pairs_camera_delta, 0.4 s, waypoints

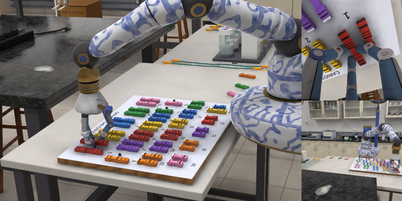R -163 111 1455, 5 93 36, -99 10 -12, 18, tips 0 -16 146, 16 9 146, -14 8 146. Base. Camera 1506, -5 -93 -35

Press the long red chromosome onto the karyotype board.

position x=+0 y=+7 z=+3 grip=-15 thumb thumb_x=+0 thumb_y=+1 thumb_z=-1 index index_x=-4 index_y=-2 index_z=-2 middle middle_x=+2 middle_y=-1 middle_z=-2 | base forward=+0 left=+0 turn_left=+0.0
